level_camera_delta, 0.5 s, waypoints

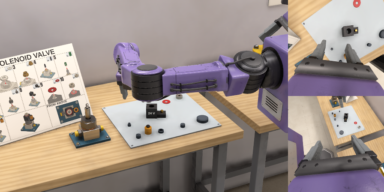R 420 609 1548, -74 67 -5, -18 -14 97, 94. L -50 825 1591, 10 94 32, 94 1 -33, 63. Base. Camera 1782, -1 46 89, 100 2 0

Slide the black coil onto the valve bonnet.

R500500500 L562529539515466496500 B500500500
